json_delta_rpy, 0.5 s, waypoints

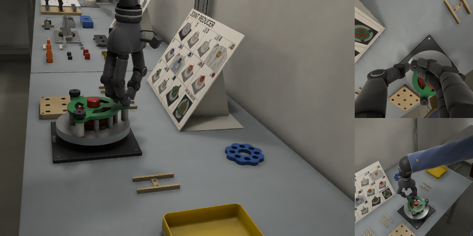R 561 -504 118, 0 0 -100, -90 -43 0, 15, tips 0 -19 176, 15 18 177, -15 18 178. Base. Camera 140 -1259 450, 56 72 -41, 81 -58 8

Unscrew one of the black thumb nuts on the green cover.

{"arm": {"position": {"x": -2.1, "y": 1.4, "z": -0.5}, "rotation": {"roll": 0.1, "pitch": -0.2, "yaw": 55.1}, "grip": 0.00, "thumb": {"thumb_x": 0.0, "thumb_y": 8.2, "thumb_z": -3.2}, "index": {"index_x": 0.0, "index_y": -6.4, "index_z": -2.3}, "middle": {"middle_x": 0.0, "middle_y": -7.2, "middle_z": -2.5}}, "base": {"forward": 0.0, "left": 0.1, "turn_left": 0.0}}
